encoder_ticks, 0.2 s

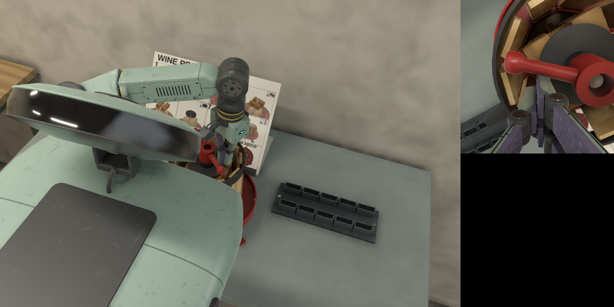R joints -61 112 56 126 52 102 135, 525 -58 257, 0 0 -100, 50 86 0, 0. Torso joints 618. Base. Camera -214 -268 1068, 67 18 -72, 32 -95 6
1355,3321,2688,3477,2640,3208,3582,0,618,0,0,2048

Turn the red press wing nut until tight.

1331,3311,2657,3507,2616,3213,3567,0,618,0,0,2048
